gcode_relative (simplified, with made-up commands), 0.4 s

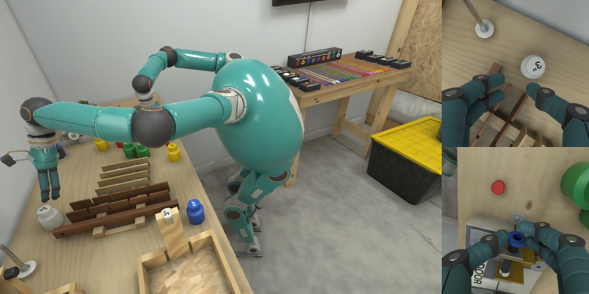R 412 110 926, 7 -13 -99, 67 74 -5, 14, tips 0 -16 145, 12 11 145, -12 18 147. L 539 564 1003, 22 27 -94, 78 -63 0, 26, tips 0 22 145, 12 -21 147, -12 -21 146. Base. Camera -39 946 1443, 15 -80 -57, -99 -13 -7

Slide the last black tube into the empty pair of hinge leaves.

T1 G91 G1 X3.1 Y-5.4 Z-0.5 A0.3 B0.1 C0.3 S0.2
T2 G91 G1 X0.0 Y0.0 Z0.0 A0.0 B0.0 C0.0 S26.1
